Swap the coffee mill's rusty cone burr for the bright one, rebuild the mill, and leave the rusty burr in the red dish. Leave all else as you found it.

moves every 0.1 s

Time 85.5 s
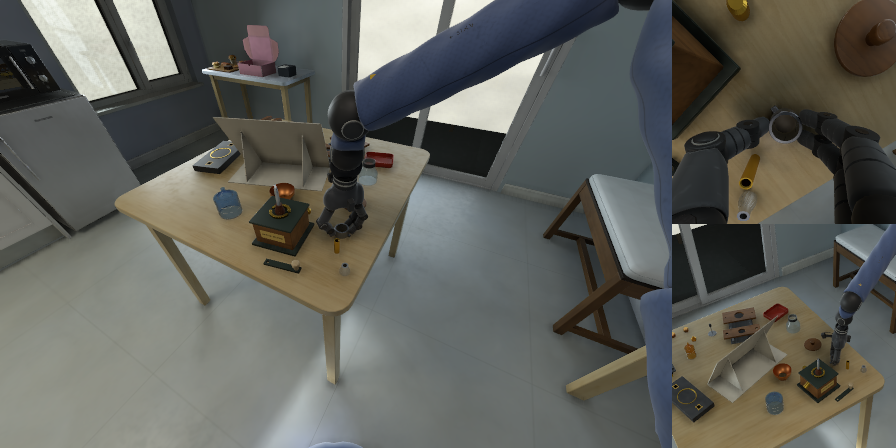C543 R505635389497599512592498540037t500470676i515529678m485529677e597491352

Rt500498500i500504500m500504500
Rt500498500
Rm500501500
Rt500498500m500501500
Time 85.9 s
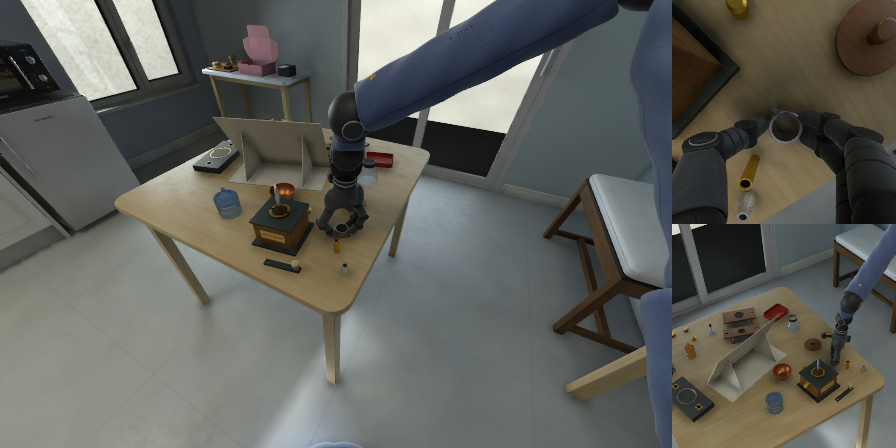C543 R505635389497599512592498540043t500467676i515532678m485532677e597491352

R500494499t500491500i500508500m500508500
R500486499t500489500i500510500m500510500
R499475499
R499465500500500499500
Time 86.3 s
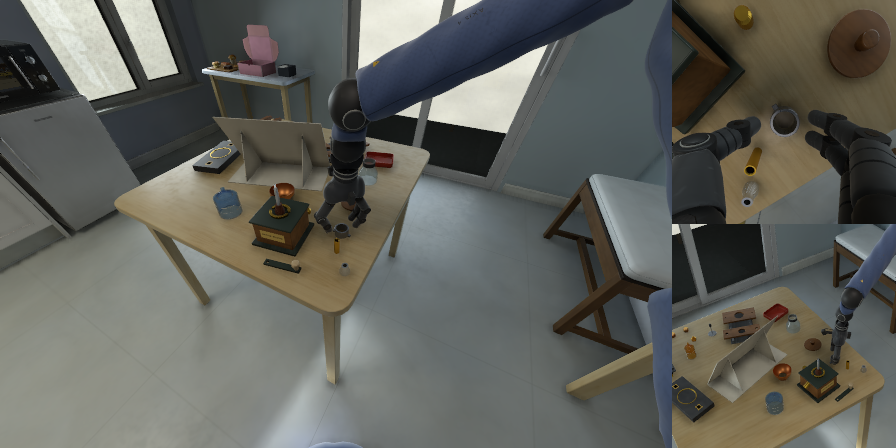C543 R505630389497599512592498540060t500458676i515540678m485540677e598488350

R498458499500499498500e500476485
R497453499499498498500e498472482
R492452499499498498500t500508500i500492500m500492500e492473484
R483454500499498497500t500512500i500488500m500489500e483475488
